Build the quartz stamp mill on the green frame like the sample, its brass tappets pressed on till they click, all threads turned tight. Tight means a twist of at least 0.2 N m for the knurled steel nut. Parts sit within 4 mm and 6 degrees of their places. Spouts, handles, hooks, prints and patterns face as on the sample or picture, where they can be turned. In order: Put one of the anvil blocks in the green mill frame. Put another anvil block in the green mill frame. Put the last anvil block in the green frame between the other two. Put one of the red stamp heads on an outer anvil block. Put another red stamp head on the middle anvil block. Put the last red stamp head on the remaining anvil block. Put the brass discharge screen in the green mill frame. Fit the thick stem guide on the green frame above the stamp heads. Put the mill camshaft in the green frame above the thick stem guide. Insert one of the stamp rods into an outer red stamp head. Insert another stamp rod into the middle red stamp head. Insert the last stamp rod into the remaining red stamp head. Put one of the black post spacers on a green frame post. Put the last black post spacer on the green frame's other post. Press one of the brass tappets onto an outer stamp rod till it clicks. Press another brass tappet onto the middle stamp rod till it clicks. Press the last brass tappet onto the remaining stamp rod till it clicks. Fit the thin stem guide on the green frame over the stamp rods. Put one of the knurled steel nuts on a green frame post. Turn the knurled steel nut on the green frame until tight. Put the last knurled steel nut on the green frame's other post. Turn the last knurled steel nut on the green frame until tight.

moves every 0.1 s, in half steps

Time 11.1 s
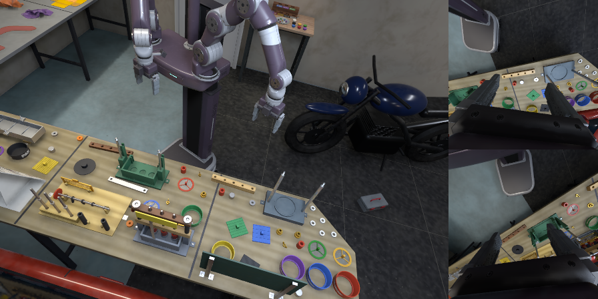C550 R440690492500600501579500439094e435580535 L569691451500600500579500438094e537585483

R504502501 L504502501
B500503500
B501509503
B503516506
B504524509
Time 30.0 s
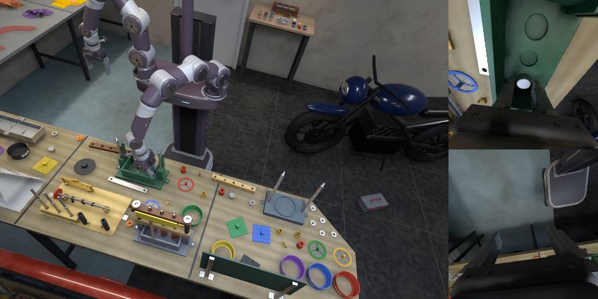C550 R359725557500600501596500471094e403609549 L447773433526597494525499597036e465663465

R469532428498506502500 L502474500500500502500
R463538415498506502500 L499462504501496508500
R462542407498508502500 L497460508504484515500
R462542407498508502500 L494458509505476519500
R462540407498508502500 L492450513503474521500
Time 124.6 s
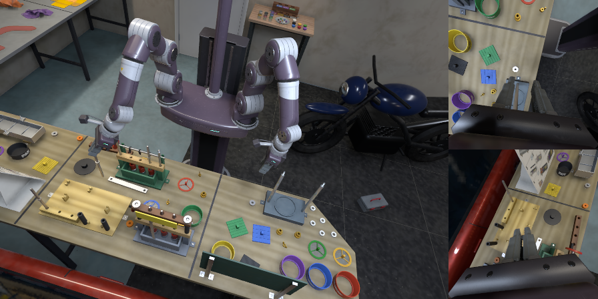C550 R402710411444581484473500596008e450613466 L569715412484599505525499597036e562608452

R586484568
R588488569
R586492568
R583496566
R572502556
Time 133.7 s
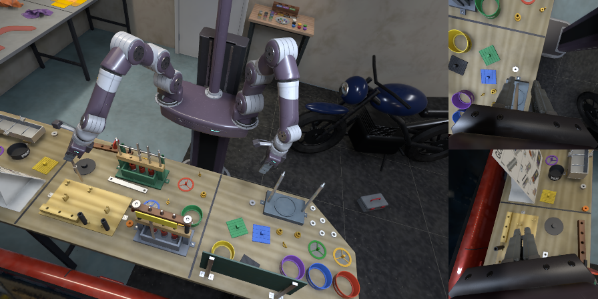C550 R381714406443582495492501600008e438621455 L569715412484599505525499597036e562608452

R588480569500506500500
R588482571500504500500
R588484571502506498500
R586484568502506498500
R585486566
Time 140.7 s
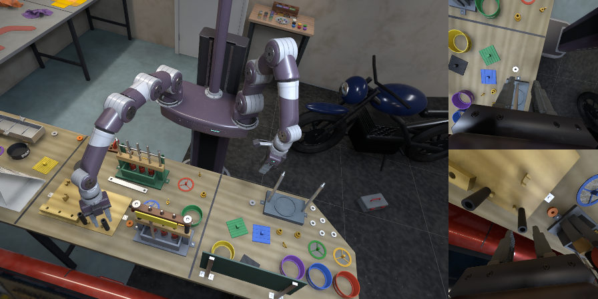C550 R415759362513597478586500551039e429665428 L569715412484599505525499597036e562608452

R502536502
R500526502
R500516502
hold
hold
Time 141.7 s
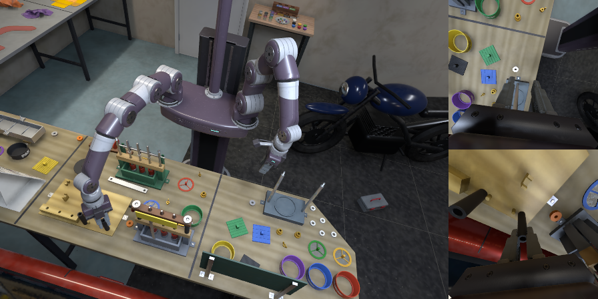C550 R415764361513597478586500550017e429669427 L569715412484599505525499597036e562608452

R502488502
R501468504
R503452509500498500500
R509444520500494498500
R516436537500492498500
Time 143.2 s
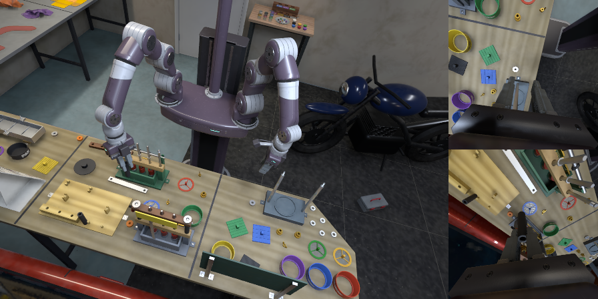C550 R437714401516597483570501571017e445615460 L569715412484599505525499597036e562608452

R564458579502480498500
R567464577500478498500
R569468578500478498500
R567474577500478498500
R562482571501480496500
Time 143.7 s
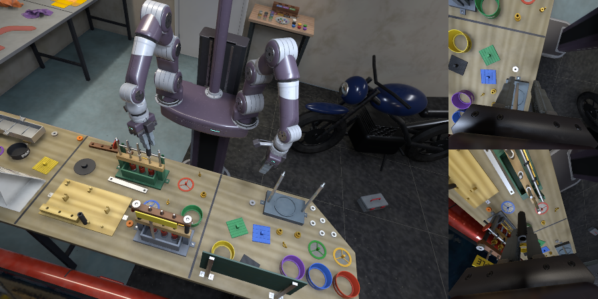C550 R455704422520597485555501583017e456606480 L569715412484599505525499597036e562608452

R550494556501484496500
R535504538500488498500
R517508521
R505506509
hold
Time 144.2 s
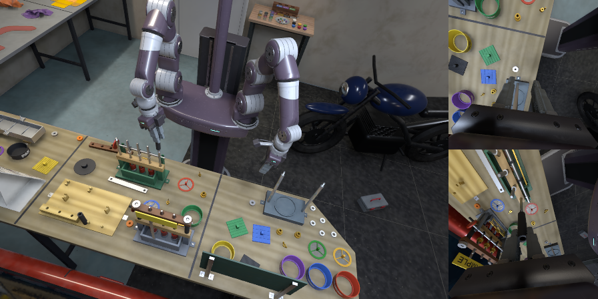C550 R461705429522597487550500587017e459604488 L569715412484599505525499597036e562608452

hold
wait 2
R502512500
R502520498502500498500
R500524498
R500524500
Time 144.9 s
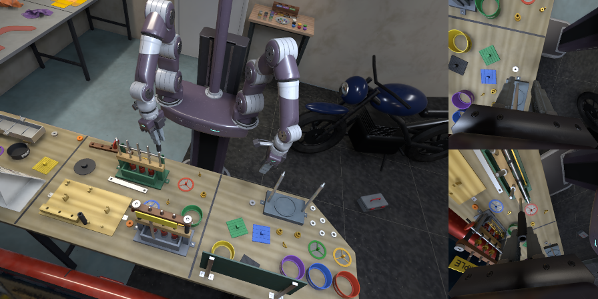C550 R462708428523597488550499587017e458605485 L569715412484599505525499597036e562608452

R500534502e496504477
R500546502e493508467
R498556500e490514458
R498566502e489522452
R500570502e490524448
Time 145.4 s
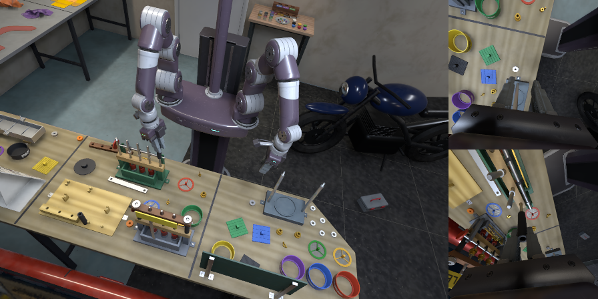C550 R462721428523597488550499587017e456609474 L569715412484599505525499597036e562608452

R500566502
R498554502
R498540502
R500528500
R500520500
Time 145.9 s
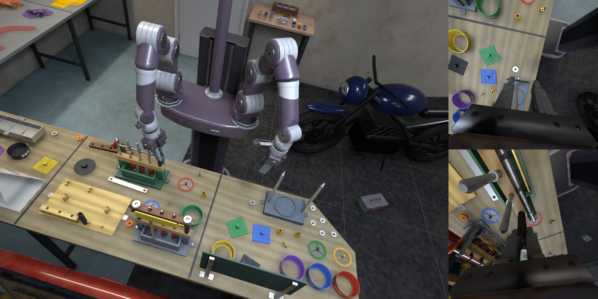C550 R462735428523597488550499587017e453616464 L569715412484599505525499597036e562608452

hold
hold
R500502502
hold
R500502502500500500512
hold
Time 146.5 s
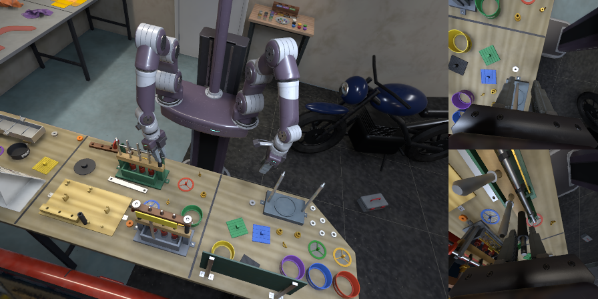C550 R462736428523597488550499587029e453617463 L569715412484599505525499597036e562608452

hold
hold
R500498502
R500480500
R500456500
R496436499498504500500
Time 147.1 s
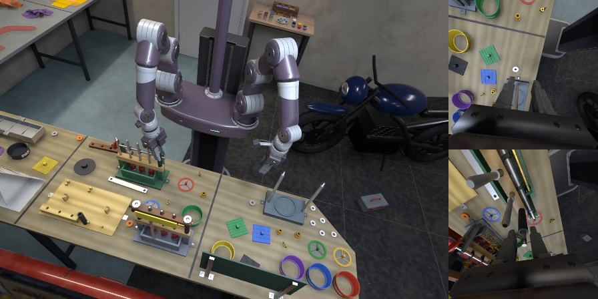C550 R462732428523597488550499587029e454613467 L569715412484599505525499597036e562608452

R488428496498510500500
R472434483500514498500
R456448471500516498500
R435470453500518500500
R420492443502520500500
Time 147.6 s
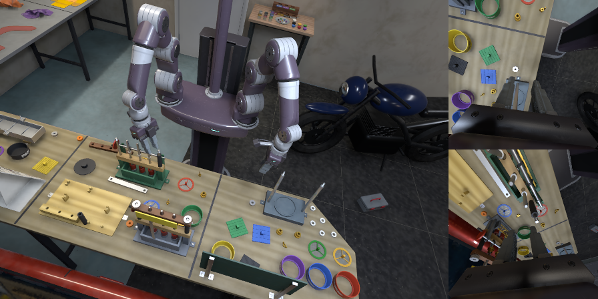C550 R452714421522596484561500579029e453607475 L569715412483599505525500597036e562608452

R413510438502518500500
R411524437500514500500
R413532438498512502500
R417538436498512502500
R423546435496514499500
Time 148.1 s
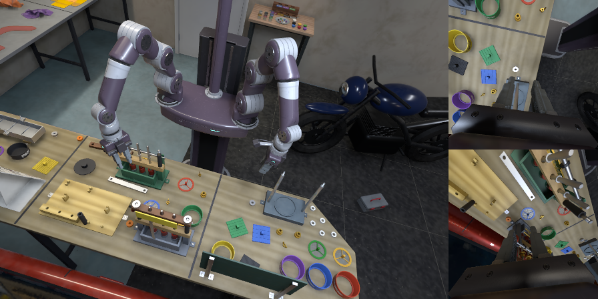C550 R429720404520596482571498571029e440617459 L569715412484599505525500597036e562608452

R427552434494516497500
R429554434492520497500
R429556434492522497510
R432558432492522497500
R434560433490522498500
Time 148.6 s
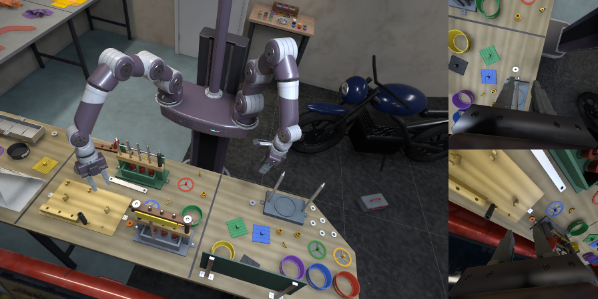C550 R409735385520595475582498557039e426636445 L569715412484599505525500597036e562608452

R434562433490526498500
R433562435490528496500
R438560442490530498500
R449556449490530498500
R469540467490524500500
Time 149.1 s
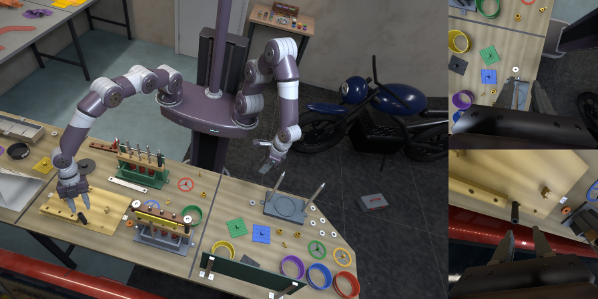C550 R393751368515592464594498534039e417659437 L569715412484599505525499597036e562608452

R486524486492518501500
R494510497
hold
hold
R502502500
hold
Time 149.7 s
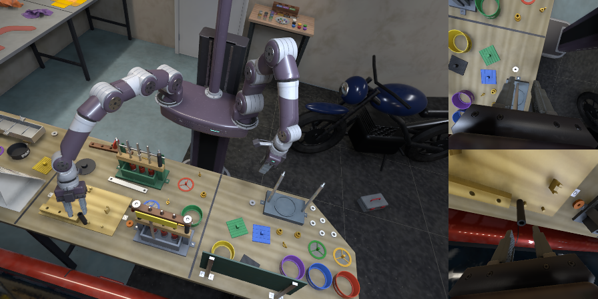C550 R391754366512591460596499527039e416662437 L569715412484599505525499597036e562608452

hold
hold
R502500500
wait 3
R499520504502500498500
R497538506
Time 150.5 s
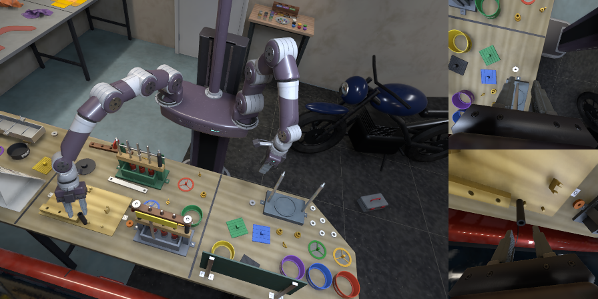C550 R391755366512591460596499527039e416663436 L569715412484599505525499597036e562608452

R497542504
R500536502
R500526502
R502516502
hold
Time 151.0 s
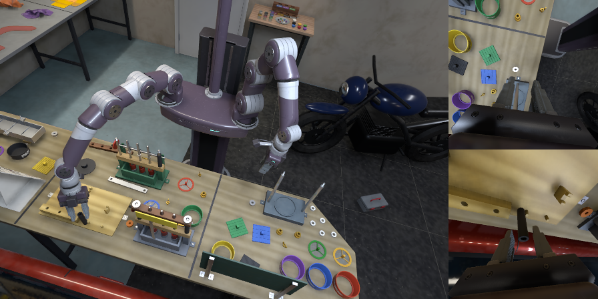C550 R390764366513591461596498527039e415670435 L569715412484599505525499597036e562608452

hold
hold
R500502500500500500461
hold
hold
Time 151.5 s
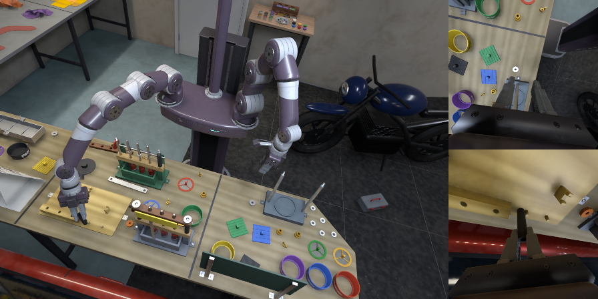C550 R390764366513591461596498527017e415671435 L569715412484599505525499597036e562608452

hold
R502490502
R502470502
R503454509
R507450519500498500500
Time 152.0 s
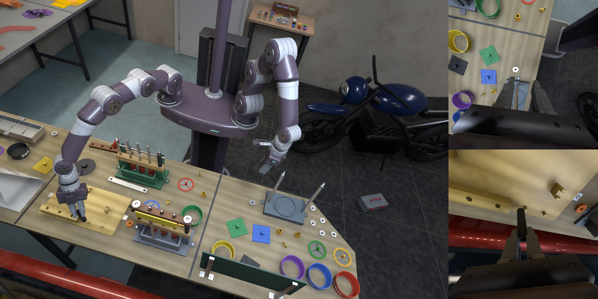C550 R391757367512591460596499527017e415665436 L569715412484599505525499597036e562608452

R513444534
R520438552
R524432565502496500500
R527430571
R527430573500496498500
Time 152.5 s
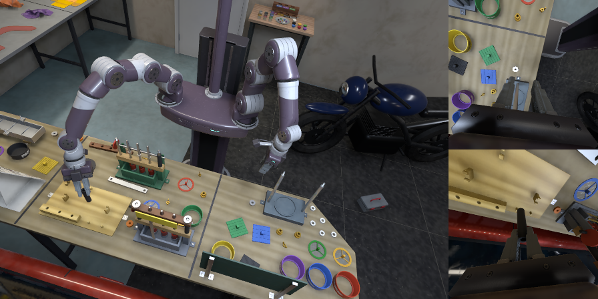C550 R396738383513591460596499529017e419642445 L569715412484599505525499597036e562608452

R527432573
R527432573500496498500
R527430573500494500500
R529430575502492500500
R528434577502490498500
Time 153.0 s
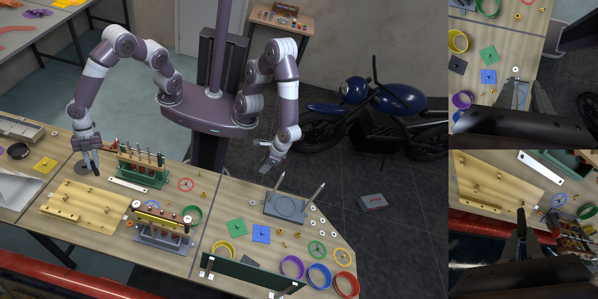C550 R403719402514591460594500534017e428622462 L569715412484599505525499597036e562608452

R530440582500488498500
R529446588500486500500e536446564 Le500500502
R528454592502486500500
R526462593502488498500
R524470591502490498500
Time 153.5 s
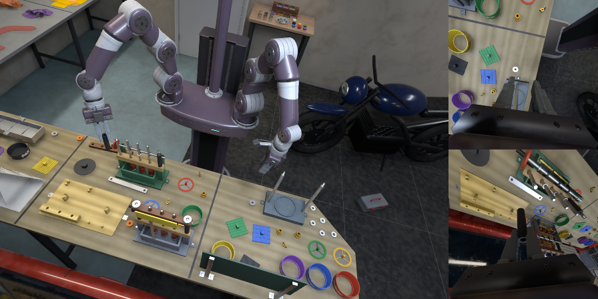C550 R410705426519590461590500544017e438608480 L569715412484599505525499597036e562608452

R523478587502490500500
R520492568502490500500
R513504547502492500500
R506508525502494498500
hold
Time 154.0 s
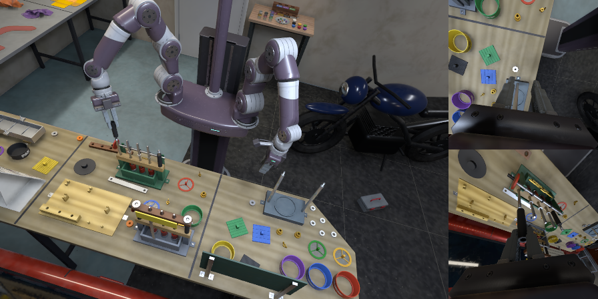C550 R414704440522591464587499550017e444605489 L569715412484599505525499597036e562608452

hold
hold
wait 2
R500502502
R498504502
hold
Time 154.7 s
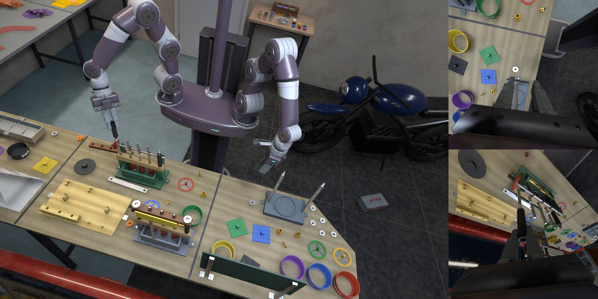C550 R413704440522591464587499550017e444606488 L569715412484599505525499597036e562608452

hold
hold
R500510500
R500520500
R498524500
R500524500
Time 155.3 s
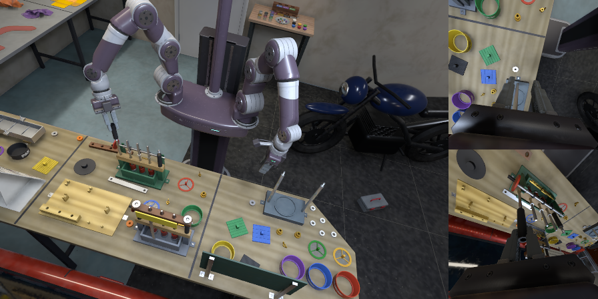C550 R413707439522591464587499550017e442607487 L569715412484599505525499597036e562608452

R500532500
R500544502
R500558502
R500566502
R498568502
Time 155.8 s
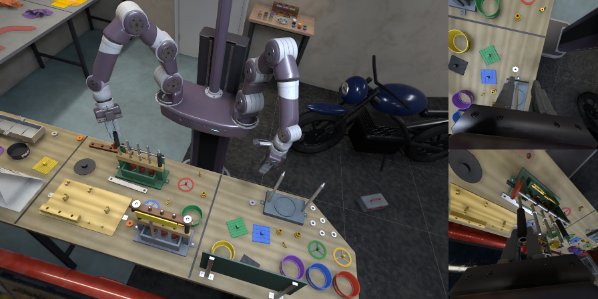C550 R413720439522591464586499550017e434612482 L569715412484599505525499597036e562608452

R500568502
R500556502
R500542502
R500528502
R500516502
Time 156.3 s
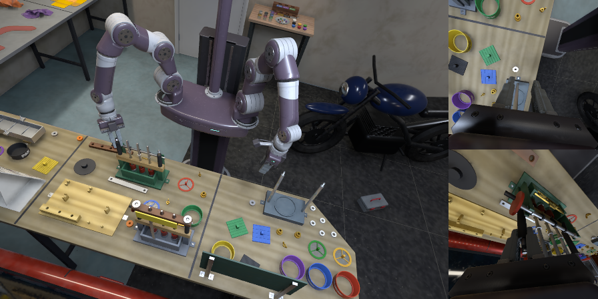C550 R413734439522591464587499550017e426620477 L569715412484599505525499597036e562608452

R500508502
hold
hold
R500502502500500500512
hold
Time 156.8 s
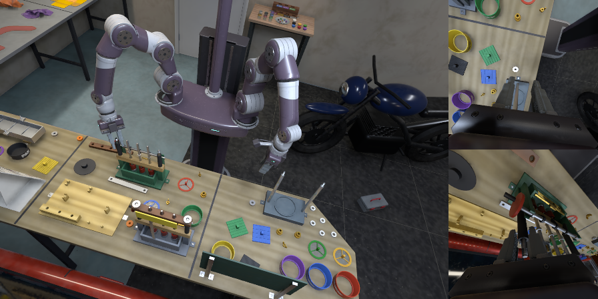C550 R413735439522591464587499550029e425620477 L569715412484599505525499597036e562608452

hold
R500502500
R500498500
R502480500
R502458500
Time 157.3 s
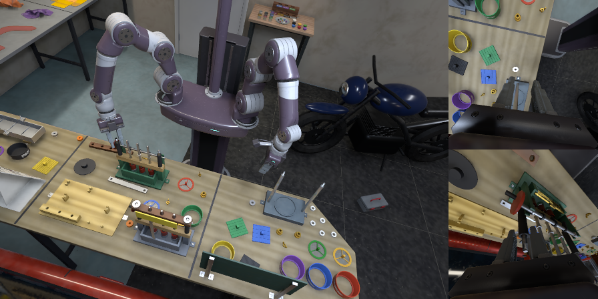C550 R413732439521591464587499550029e426619477 L569715412484599505525499597036e562608452

R509440497502500500500
R516430490504500501500
R536430475506498503500
R557436460508498503500
R572452453508500503500
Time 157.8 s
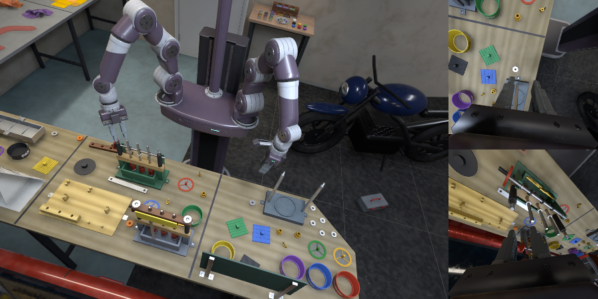C550 R422713432519593469586500550029e442608482 L569715412484599505525499597036e562608452

R583468450508500503500
R591488452508498503500
R594508458507498505500
R597526465510498504500
R594538470510498504500
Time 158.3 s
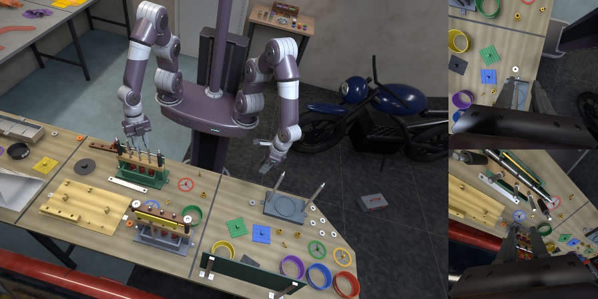C550 R447714421513597478586500551029e453606478 L569715412484599505525499597036e562608452

R591548476510498504500
R590556482508498503500
R587560485508498503500
R587564487508496503500
R585566489508496503500
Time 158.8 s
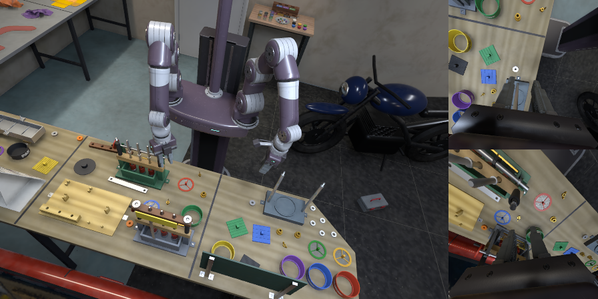C550 R471730416508599487585500553029e462613461 L569715412484599505525499597036e562608452

R584570491508498503511
R580570492506500503500
R580572494506500503500
R578574494506500501500
R578578494504500501500
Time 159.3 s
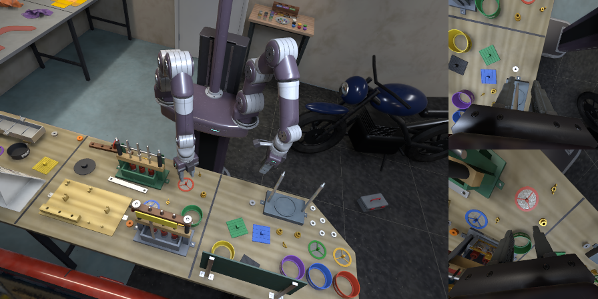C550 R493749414504600494585500553040e479627446 L569715412484599505525499597036e562608452

R576578492502500500500
R574578491502502498500
R568578493502504500500
R556572495504504501500
R535556499506502503500
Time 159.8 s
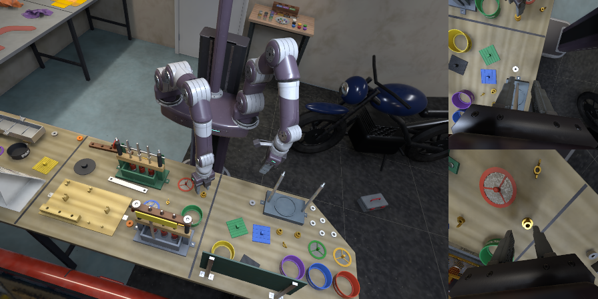C550 R510769412501600498586500551040e494647437 L569715412484599505525499597036e562608452

R516538503508502503500
R504522503
hold
hold
hold
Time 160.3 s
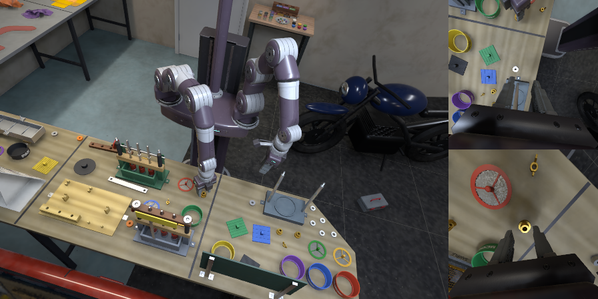C550 R512773412500600500587500550040e497652436 L569715412484599505525499597036e562608452

R501514504
R503526509502498500500
R501526506
R499520504
R499516504
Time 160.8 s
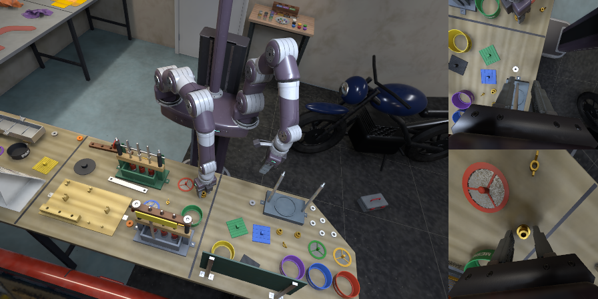C550 R512778413500600502586499551040e498656435 L569715412484599505525499597036e562608452

R500512502
hold
hold
R500502502498500500460
hold
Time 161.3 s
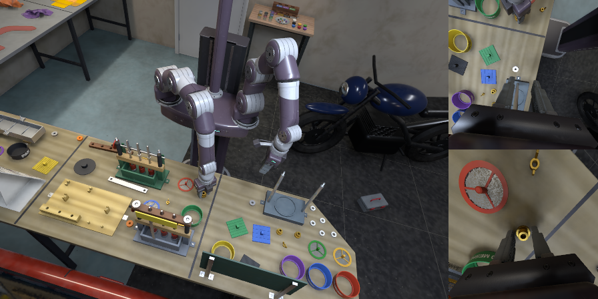C550 R512779413500600501586500551021e498658435 L569715412484599505525499597036e562608452

hold
hold
R498498502
R494482501
R485464504
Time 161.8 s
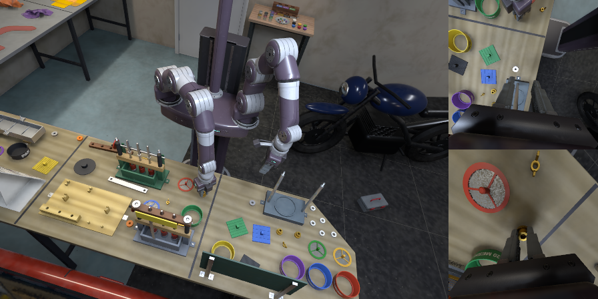C550 R511776413500600500586500551018e498656435 L569715412483598505525499597036e562608452

R467448505
R446438508
R434430510
R427428511
R425428510
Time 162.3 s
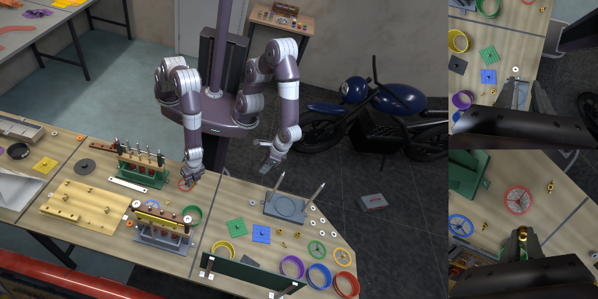C550 R496758414501600500586499551018e486639439 L569715412483598505525499597036e562608452

R423428510
R421428510
R421428510
R421428510
R421428510500500502500
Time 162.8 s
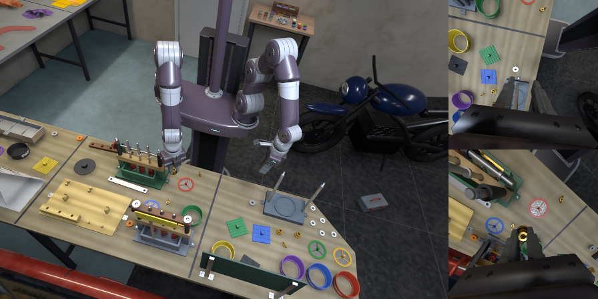C550 R475737416501600500586499551018e470621449 L569715412483598505525499597036e562608452

R423430512
R421430514
R421432516
R420436522
R416446531
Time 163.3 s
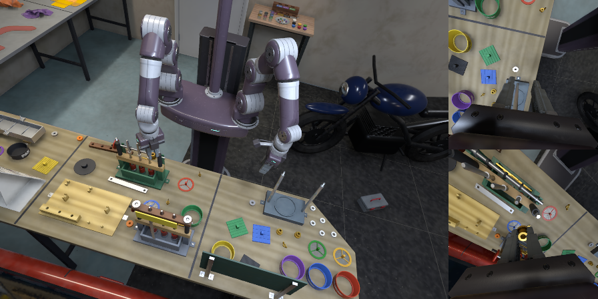C550 R453718420501600499586499551018e458610465 L569715412483598505525499597036e562608452

R413458539
R412470547
R412482555
R418494556501500504500
R428506556
